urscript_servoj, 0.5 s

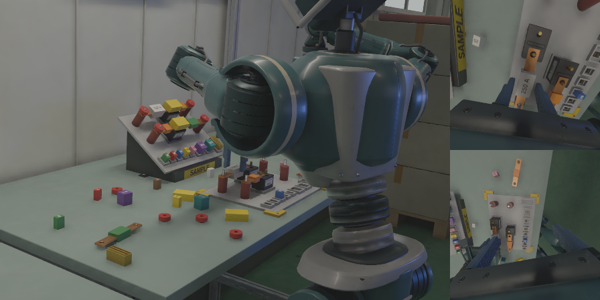R joints 120 73 -95 120 -70 106 -72, 348 -315 261, 0 0 -100, -85 -53 0, 110. L joints 98 -15 -112 62 -71 73 -2, 449 -139 72, 0 0 -100, -96 -27 0, 41. Torso joints 371. Base. Camera -612 906 480, 71 -67 -24, -67 -74 7
servoj([2.1016, 1.2726, -1.6655, 2.0924, -1.2279, 1.8472, -1.2650]) # right
rq_move(0) # right
servoj([1.7121, -0.2612, -1.9485, 1.0783, -1.2478, 1.2788, -0.0337]) # left
rq_move(159) # left
set_torso([0.371])
set_base([0.000, 0.000, 0.0000])

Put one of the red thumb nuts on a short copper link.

servoj([2.1003, 1.2731, -1.6663, 2.0938, -1.2293, 1.8455, -1.2647]) # right
servoj([1.8491, -0.0295, -1.9629, 1.3161, -1.1926, 1.2719, 0.3361]) # left
rq_move(145) # left
set_torso([0.372])
set_base([0.000, 0.000, 0.0001])
